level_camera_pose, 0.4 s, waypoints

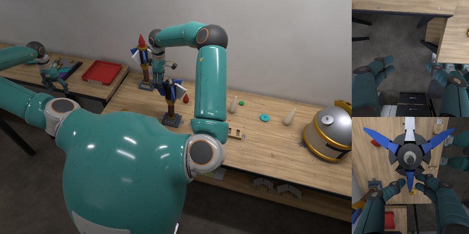R -76 682 781, -1 100 -2, -22 -3 -98, 20, tips 0 -19 146, 12 18 147, -12 17 146. L -607 751 815, 0 100 1, 96 0 -28, 68, tips 0 43 146, 12 -42 147, -12 -42 147. Base. Camera 948, 0 77 64, 100 0 0
R481670445499600498478497402020t500500500i500500500m500500500 L348688454500600501596500472068t500500500i500500500m500500500 B500500500

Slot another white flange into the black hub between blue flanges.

R484646445499600498488498401020t500499500
